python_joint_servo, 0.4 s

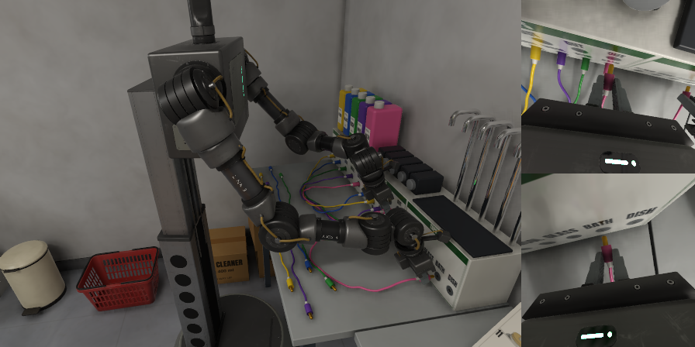R joints 24 1 1 70 -19 -69 5, 646 -229 54, 41 10 -91, 23 -97 0, 16. L joints 39 -5 -44 70 -41 -86 96, 597 -1 125, 41 10 -91, 23 -97 0, 16. Torso joints 928. Base. Camera 293 -913 745, -11 88 -46, 99 9 -6
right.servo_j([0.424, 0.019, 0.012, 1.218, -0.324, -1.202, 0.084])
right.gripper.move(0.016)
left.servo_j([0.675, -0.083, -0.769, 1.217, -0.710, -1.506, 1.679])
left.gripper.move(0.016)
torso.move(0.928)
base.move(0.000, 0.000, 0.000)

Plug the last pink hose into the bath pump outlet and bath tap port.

right.servo_j([0.469, 0.021, -0.009, 1.147, -0.301, -1.173, 0.083])
right.gripper.move(0.000)
left.servo_j([0.710, -0.084, -0.777, 1.158, -0.692, -1.461, 1.662])
left.gripper.move(0.000)
